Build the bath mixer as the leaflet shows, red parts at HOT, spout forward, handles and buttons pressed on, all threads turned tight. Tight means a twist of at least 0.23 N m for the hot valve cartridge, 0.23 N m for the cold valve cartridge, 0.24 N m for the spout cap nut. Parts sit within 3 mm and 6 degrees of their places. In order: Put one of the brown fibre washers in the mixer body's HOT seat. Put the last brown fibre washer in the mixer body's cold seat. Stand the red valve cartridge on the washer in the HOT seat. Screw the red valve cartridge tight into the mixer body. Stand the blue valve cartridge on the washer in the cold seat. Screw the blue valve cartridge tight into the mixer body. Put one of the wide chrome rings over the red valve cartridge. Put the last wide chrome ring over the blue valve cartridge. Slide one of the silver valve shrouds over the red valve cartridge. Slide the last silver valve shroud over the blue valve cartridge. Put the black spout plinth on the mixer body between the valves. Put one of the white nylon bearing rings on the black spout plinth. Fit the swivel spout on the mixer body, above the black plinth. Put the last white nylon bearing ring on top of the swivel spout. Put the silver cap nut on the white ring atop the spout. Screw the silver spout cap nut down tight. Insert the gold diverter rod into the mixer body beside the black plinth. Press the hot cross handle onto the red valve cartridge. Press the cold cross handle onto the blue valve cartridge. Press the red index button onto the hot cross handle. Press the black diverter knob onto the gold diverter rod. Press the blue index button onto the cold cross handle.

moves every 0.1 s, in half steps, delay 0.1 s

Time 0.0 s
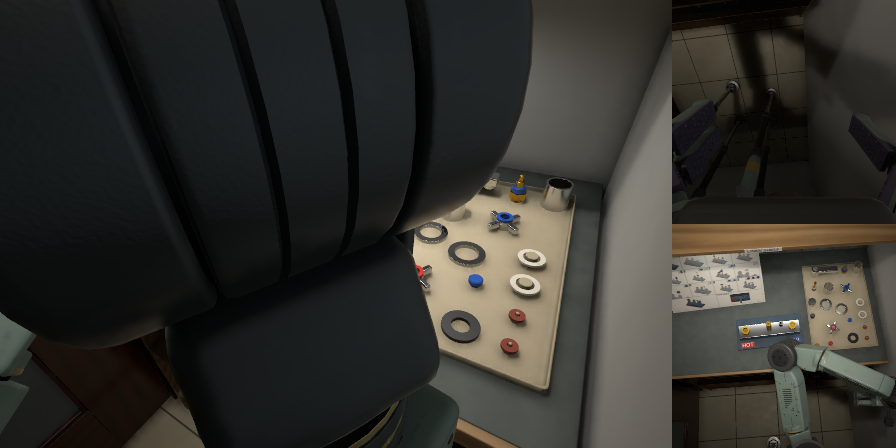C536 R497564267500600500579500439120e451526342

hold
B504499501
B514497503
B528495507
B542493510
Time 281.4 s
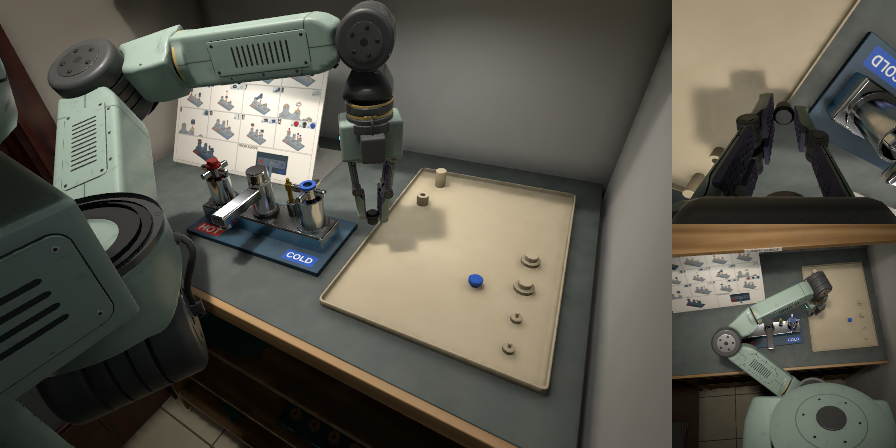C536 R506576374500600501400500492020e417526378

R446418514500474500500e457474467
R443424516498476501500
R432440519498476501500
R424456520498476501500
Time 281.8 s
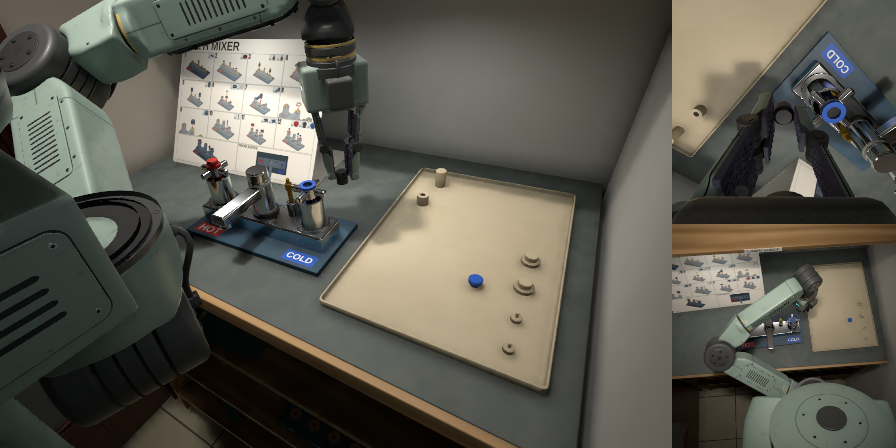C536 R493560377500600500403500474020e406522370

R422470522500478500500
R428482520501480502500
R443494516500482503500
R457504512500484503500
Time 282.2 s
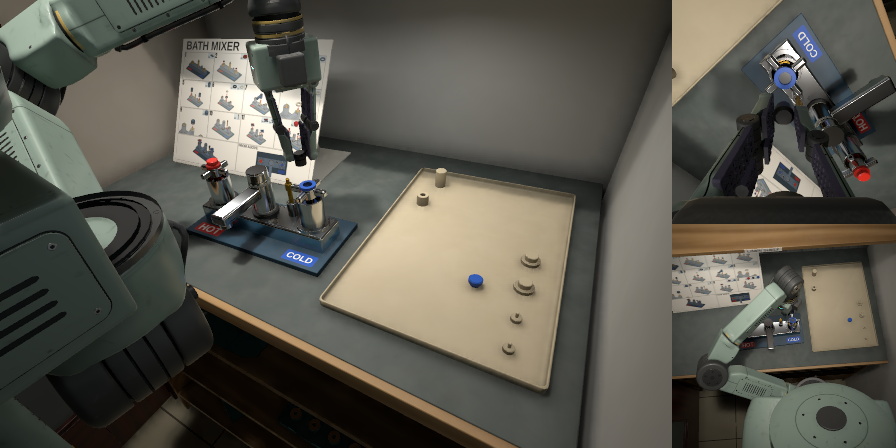C536 R479555381500600500408500460020e395522362

R474514509500490500500
R486518505500494500500
R494514502500496500500
hold
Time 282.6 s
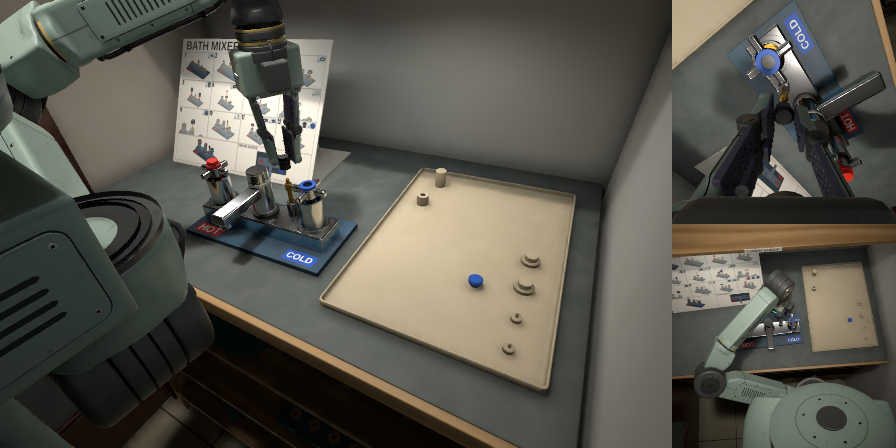C536 R475558383500600500411500454020e392524360

hold
hold
R502508499
R502518499
R502518499
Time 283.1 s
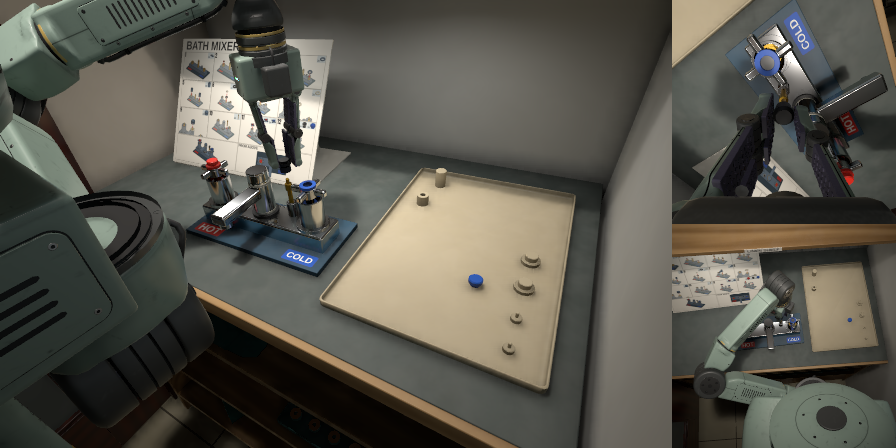C536 R475560382500600500411500454020e391525360

R500512500
R500508500
R500508500
R500510500
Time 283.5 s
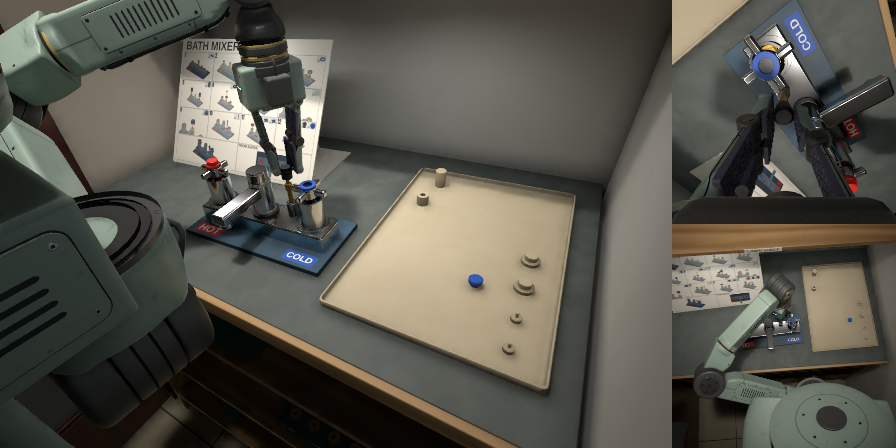C536 R475562382500600500411500454020e391526360

R500512500
R500510500
R500506500
R500504500
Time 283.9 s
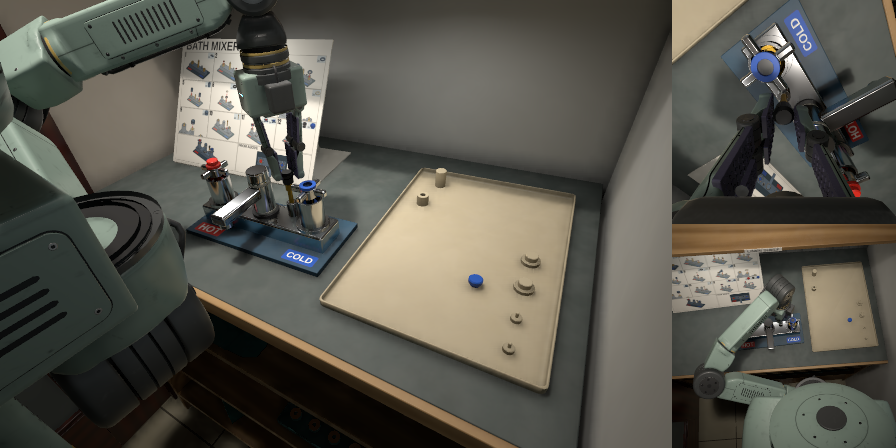C536 R475564382500600500411500454020e391526361

R500502500
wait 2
R500506500
R500510500
R500512500e499512506
R500516500
R500520500
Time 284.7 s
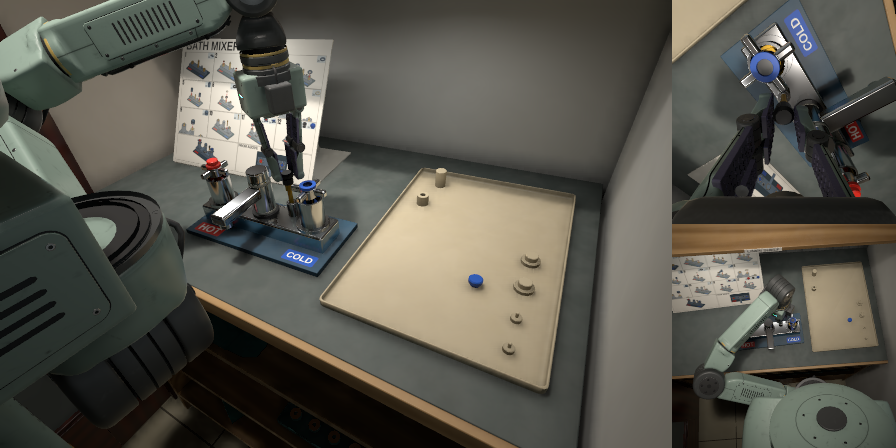C536 R475564382500600500411500454020e390527361

R500520500
hold
hold
R501512502
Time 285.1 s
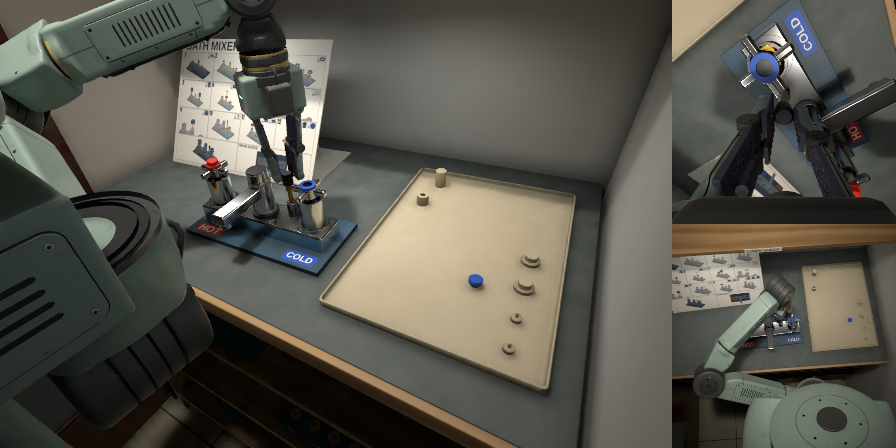C536 R475565382500600501411500454020e390527361

R500506500
R500502500
R500500500
hold
